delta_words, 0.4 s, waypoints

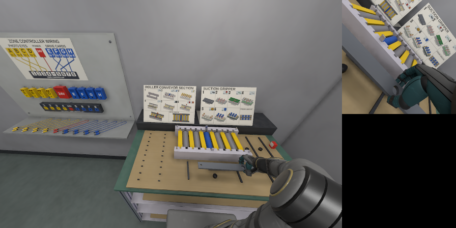R 388 596 319, 2 100 -1, 7 1 100, 30, tips 13 18 104, 18 60 105, 3 61 105. Base. Camera 714, 0 60 80, 100 0 0

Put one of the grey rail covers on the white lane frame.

R left 110 up 39 away 102 tipleft 1 close 15t502524493i500484496m500492498
